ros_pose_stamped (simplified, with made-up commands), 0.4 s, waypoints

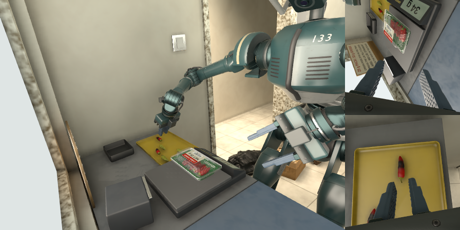R 400 -442 61, 8 -51 -86, -99 -16 0, 22. L 396 75 175, 37 -73 -57, 1 62 -79, 60. Base. Camera 780 341 438, -47 -82 -32, -84 52 -12
right_pose: {position: {x: 0.4001, y: -0.4421, z: 0.0608}, orientation: {x: 0.734, y: -0.624, z: 0.203, w: 0.173}}
right_gripper: {position: 0.0216}
left_pose: {position: {x: 0.3961, y: 0.0748, z: 0.1752}, orientation: {x: -0.079, y: 0.883, z: -0.432, w: 0.169}}
left_gripper: {position: 0.0601}
base: {forward: 0.0000, left: 0.0000, turn_left: 0.000}

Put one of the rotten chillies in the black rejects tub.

right_pose: {position: {x: 0.4050, y: -0.4628, z: 0.0458}, orientation: {x: 0.736, y: -0.622, z: 0.204, w: 0.173}}
right_gripper: {position: 0.0244}
left_pose: {position: {x: 0.3957, y: 0.0748, z: 0.1753}, orientation: {x: -0.079, y: 0.883, z: -0.431, w: 0.169}}
base: {forward: 0.0007, left: 0.0000, turn_left: 0.000}
